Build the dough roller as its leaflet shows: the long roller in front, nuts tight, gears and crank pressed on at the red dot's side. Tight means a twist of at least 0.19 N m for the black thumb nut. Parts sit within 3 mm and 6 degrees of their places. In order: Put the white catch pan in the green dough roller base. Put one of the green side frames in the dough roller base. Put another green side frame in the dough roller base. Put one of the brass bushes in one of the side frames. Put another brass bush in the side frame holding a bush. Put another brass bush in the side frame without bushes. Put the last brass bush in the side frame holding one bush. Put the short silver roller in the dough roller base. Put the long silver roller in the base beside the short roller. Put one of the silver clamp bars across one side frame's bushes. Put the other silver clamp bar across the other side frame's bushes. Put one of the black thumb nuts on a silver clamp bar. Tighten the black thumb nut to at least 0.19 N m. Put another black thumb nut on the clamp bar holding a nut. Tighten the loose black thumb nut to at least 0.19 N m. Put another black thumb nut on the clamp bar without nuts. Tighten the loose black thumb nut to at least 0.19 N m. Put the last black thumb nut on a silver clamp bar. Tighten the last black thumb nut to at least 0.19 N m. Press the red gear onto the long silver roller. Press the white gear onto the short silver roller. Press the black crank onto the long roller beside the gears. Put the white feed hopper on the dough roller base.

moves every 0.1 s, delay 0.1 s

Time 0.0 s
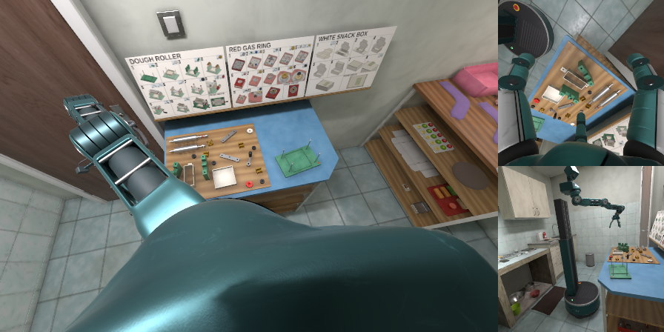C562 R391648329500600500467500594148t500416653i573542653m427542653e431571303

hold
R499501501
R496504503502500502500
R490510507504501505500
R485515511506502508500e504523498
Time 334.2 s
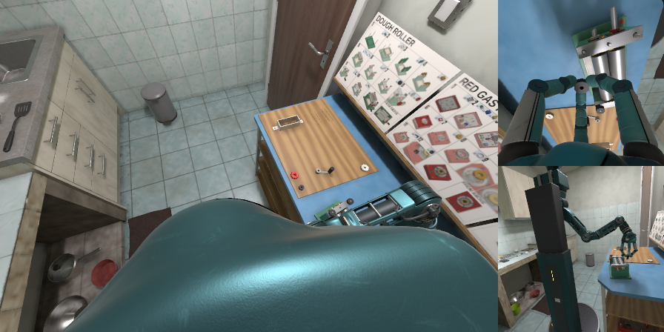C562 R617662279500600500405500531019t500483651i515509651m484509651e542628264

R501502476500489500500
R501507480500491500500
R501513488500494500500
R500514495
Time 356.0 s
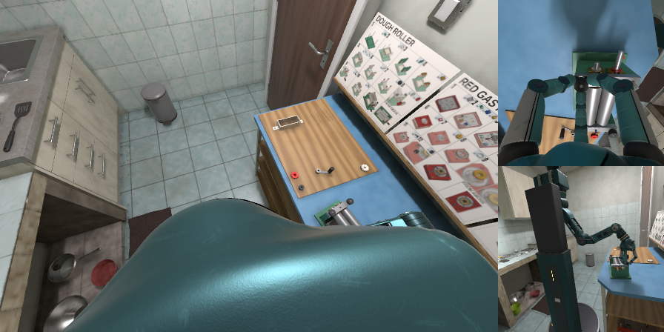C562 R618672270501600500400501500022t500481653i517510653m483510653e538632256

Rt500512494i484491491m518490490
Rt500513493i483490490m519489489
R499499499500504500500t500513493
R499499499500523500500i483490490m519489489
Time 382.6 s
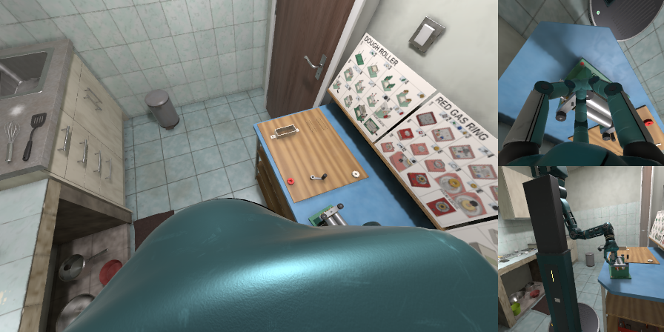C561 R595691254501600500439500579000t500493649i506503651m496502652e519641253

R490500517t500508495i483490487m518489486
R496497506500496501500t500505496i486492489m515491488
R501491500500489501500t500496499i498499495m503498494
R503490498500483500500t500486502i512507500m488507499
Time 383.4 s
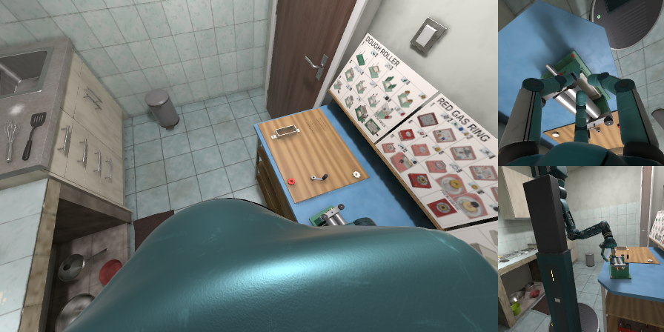C561 R593688258500600500419500559031t500476652i520512652m480511652e516642252

R506501501500479500500i500500499
R505501500501480500500t500501500i499500500m501500500
R505500500501480499500
R505501500500480499500
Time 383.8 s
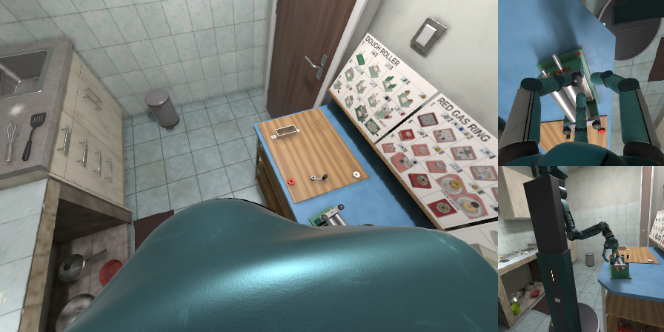C562 R595688258499600500405500532035t500475652i523513652m477513652e515642250

R505500501500480500500i499499500
R505503501500484500500m501499500
R503508500500491500500
R500511500
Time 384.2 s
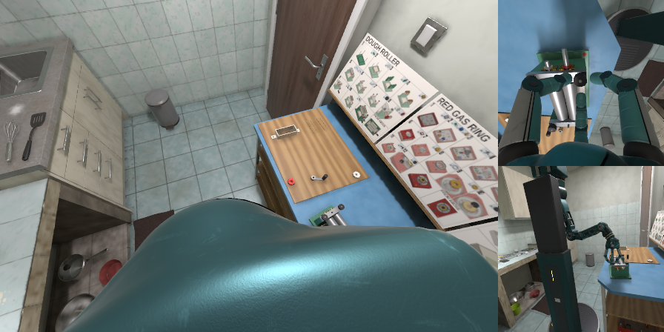C562 R597689259500600500400500506034t500475652i522513653m478513652e516642249

R499508500
R499505500
hold
hold
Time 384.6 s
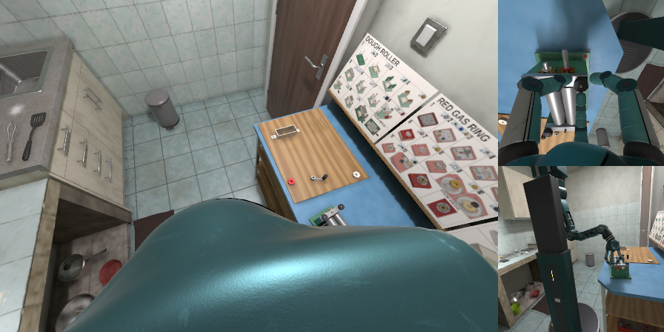C562 R597692259500600500400500503033t500475652i522512653m479512652e515642249

hold
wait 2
Rt500504500i496497500m504498500
R500499501501504500500
R500500501501522500500t500504500i495497500m504498500
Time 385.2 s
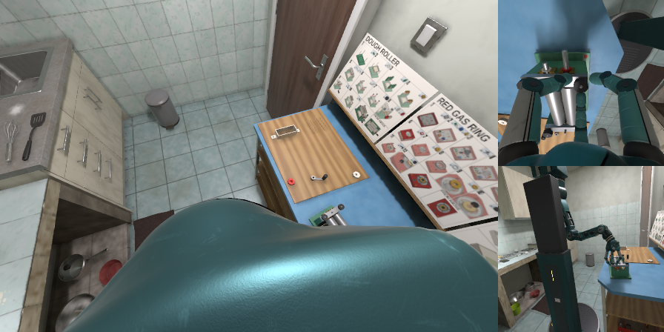C562 R597693259500600500400500503031t500476652i521512653m479512652e515642249

R500500500500542500500t500504500i495497500m504498500
R500500500500554500500t500504500m504498500
R500500501500558500500t500502499i496498498m504498498
R501500501500559500500t500511495i485491491m515491492
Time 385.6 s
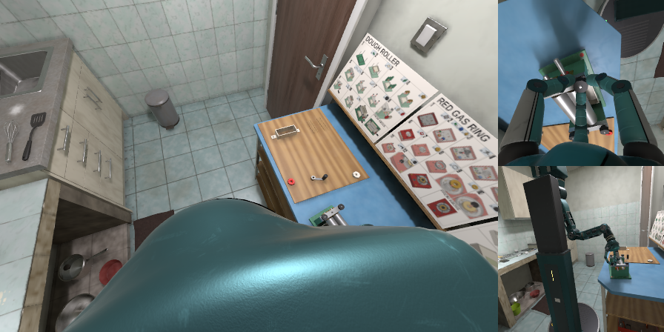C562 R597693259500600501414499550022t500481653i516509653m483510653e518641252

R501500500499559501500t500518490i475486483m524486484
R501499500499559501500t500520489i475486483m524486483
R501499499500557501500t500516492i480489488m519489488
R500498499500539500500t500506497i492496496m507496496
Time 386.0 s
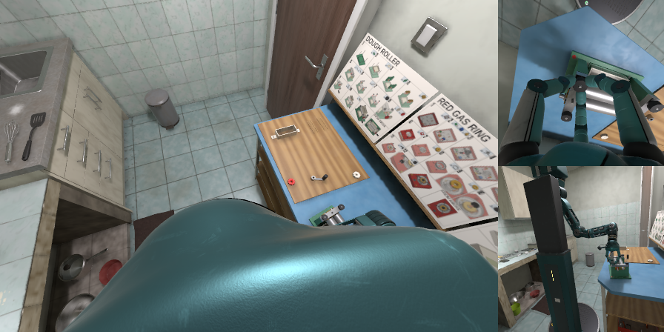C562 R597693259500600500479500598018t500482652i514508652m486508651e530636256

R500498499t500499500i501500500m499500500
R500498500500504501500t500498500m499501500
R499499500t500497500i501500499m498501500
Rt500497500i501501499m498501500
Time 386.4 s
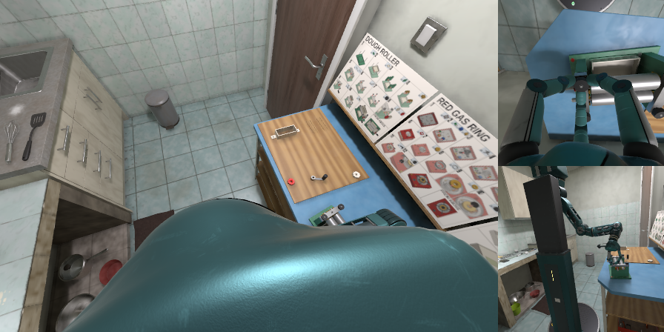C562 R597692259501600500513500599022t500480652i517510653m484509652e536633258

Rm498501500
Rt500499500
R500500500500497500500i502501500m498501500
R500500500500479500500t500500501i502501501
